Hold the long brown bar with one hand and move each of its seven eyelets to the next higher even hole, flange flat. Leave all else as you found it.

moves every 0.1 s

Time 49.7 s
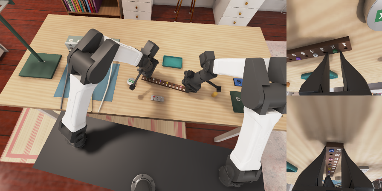C564 R558677350454587519461499408029 L505676372527588540413504550021

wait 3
R500498501501500500515 L500493500
R500497501 L500482499500500500500
R500491500500500500500 L499468498
R501483499 L497459495501500500539
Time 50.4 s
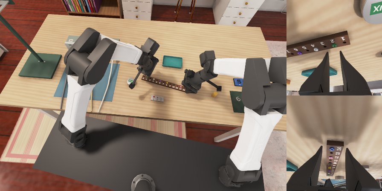C564 R558675350454587519461500408044 L505671371527588539413504550021

R502470497 L490456487
R501461493500500500516 L482459477500500500500
R502459483 L478466473
R504462473 L479473474
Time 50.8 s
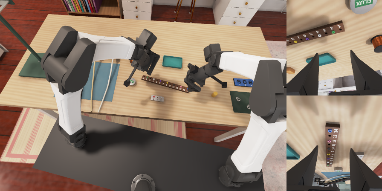C564 R558664348454587519461500408060 L500657366527588540413504550060

R506467467 L483479478
R506472467 L487484483
R505478472 L492491489
R504484478
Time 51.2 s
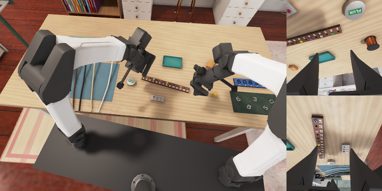C564 R560652337454587519461499408060 L494649359527588540413504550060

R502491487 L499499498
hold
hold
R500499499
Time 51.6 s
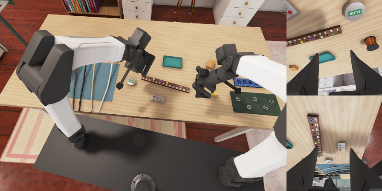C564 R561649332454587519461500408060 L494649358527588540414504550060

hold
R500499500499499500500
hold
hold
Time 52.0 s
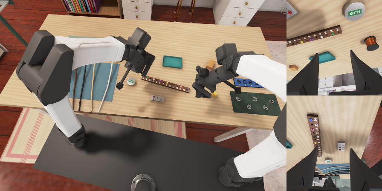C564 R561649332454587518461499408060 L494649358527588540414504550060

hold
hold
hold
hold
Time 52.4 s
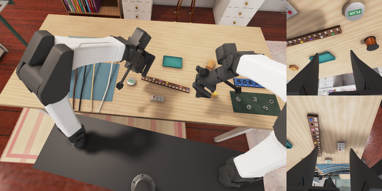C564 R561649332454587518461499408060 L494649358527588540414504550060

hold
hold
hold
hold
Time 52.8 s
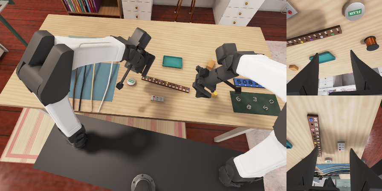C564 R561649332454587518461499408060 L494649358527588540414504550060

done
